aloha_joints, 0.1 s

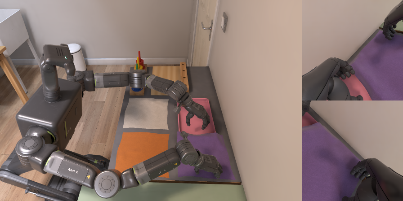R joints 91 14 -57 49 52 -66 14, 770 -118 23, 2 1 -100, 97 26 2, 57, tips 15 11 125, 21 82 126, 4 83 125, -12 83 122, -27 85 109. L joints 98 19 -67 66 55 -75 34, 727 94 82, 1 0 -100, -99 15 -2, 55, tips 15 -12 124, 21 -82 126, 4 -82 126, -12 -83 121, -28 -85 109. Torso joints 134. Base. Camera 627 -631 891, -12 73 -67, 99 14 -4
[1.719, 0.329, -1.167, 1.144, 0.952, -1.313, 0.601, 0.58, 0.015, -0.012, 0.124, 0.021, -0.082, 0.126, 0.004, -0.082, 0.126, -0.012, -0.083, 0.121, -0.028, -0.085, 0.109, 1.595, 0.243, -0.989, 0.857, 0.905, -1.152, 0.240, 0.59, 0.015, 0.011, 0.125, 0.021, 0.082, 0.126, 0.004, 0.083, 0.125, -0.012, 0.083, 0.122, -0.027, 0.085, 0.109, 0.134, 0.000, 0.000, 0.000]

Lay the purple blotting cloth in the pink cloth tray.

[1.719, 0.329, -1.167, 1.144, 0.952, -1.313, 0.601, 0.58, 0.015, -0.012, 0.124, 0.021, -0.082, 0.126, 0.004, -0.083, 0.126, -0.012, -0.083, 0.121, -0.028, -0.085, 0.109, 1.586, 0.246, -0.989, 0.862, 0.902, -1.146, 0.242, 0.59, 0.015, 0.011, 0.125, 0.021, 0.083, 0.125, 0.004, 0.083, 0.125, -0.012, 0.084, 0.122, -0.027, 0.085, 0.109, 0.134, 0.000, 0.000, 0.000]
